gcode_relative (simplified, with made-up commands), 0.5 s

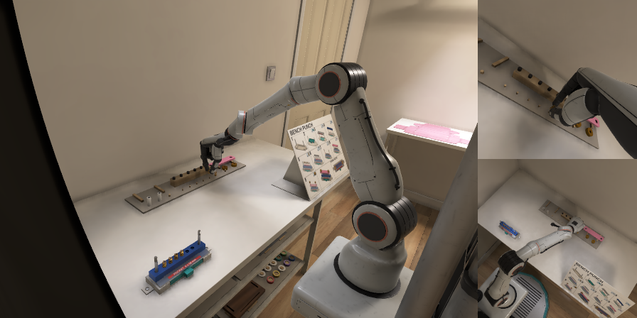R 765 -88 860, 11 0 -99, 99 0 11, 0, tips 21 52 177, 23 79 178, 9 63 94, -14 59 84, -31 58 76. Base. Camera -19 693 1406, 57 -71 -41, -76 -65 7

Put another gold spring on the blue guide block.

G91 G1 X-33.0 Y83.9 Z13.4 A-2.5 B0.1 C-0.1 S0.6
M100 (thumb) 0.9 3.8 -1.1
M100 (index) 0.4 -2.8 -1.1
M100 (middle) 0.0 1.0 -3.1
M100 (ring) 0.1 -0.1 -0.8
M100 (little) -0.1 0.6 -1.6
